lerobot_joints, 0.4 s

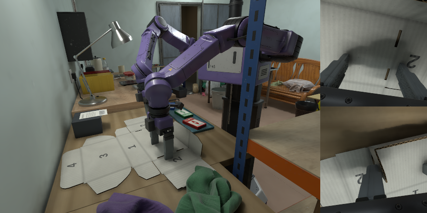R joints 123 11 33 86 -18 -51 58, 551 -74 48, 3 21 -98, 19 96 21, 0. L joints 109 -11 8 50 14 -69 23, 637 106 15, 1 0 -100, 20 98 0, 92. Torso joints 727. Base. Camera 933 506 340, -57 -75 -33, -78 62 -6
{"right_j1.pos": 122.9, "right_j2.pos": 10.6, "right_j3.pos": 32.9, "right_j4.pos": 85.9, "right_j5.pos": -17.7, "right_j6.pos": -51.2, "right_j7.pos": 57.9, "right_grip.pos": 0, "left_j1.pos": 109.4, "left_j2.pos": -11.2, "left_j3.pos": 8.1, "left_j4.pos": 50.3, "left_j5.pos": 14.3, "left_j6.pos": -68.7, "left_j7.pos": 23.0, "left_grip.pos": 98, "t1.pos": 726.9, "forward.pos": 0.0, "left.pos": 0.0, "turn_left.pos": 0.0}

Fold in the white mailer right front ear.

{"right_j1.pos": 120.5, "right_j2.pos": 5.9, "right_j3.pos": 34.2, "right_j4.pos": 82.3, "right_j5.pos": -15.9, "right_j6.pos": -51.3, "right_j7.pos": 59.8, "right_grip.pos": 0, "left_j1.pos": 107.3, "left_j2.pos": -11.4, "left_j3.pos": 7.8, "left_j4.pos": 48.6, "left_j5.pos": 14.2, "left_j6.pos": -68.7, "left_j7.pos": 23.1, "left_grip.pos": 98, "t1.pos": 726.1, "forward.pos": 0.0, "left.pos": 0.0, "turn_left.pos": 0.0}
